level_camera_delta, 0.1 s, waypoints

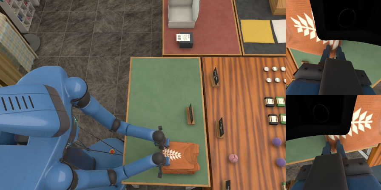R 68 1614 255, 19 98 1, 98 -19 7, 22. L 73 1616 376, 19 98 -3, -97 19 14, 24. Base. Camera 1699, -4 90 43, 100 5 0

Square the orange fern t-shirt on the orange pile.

R506500500501500499488 L507500500500500499485 B500500500
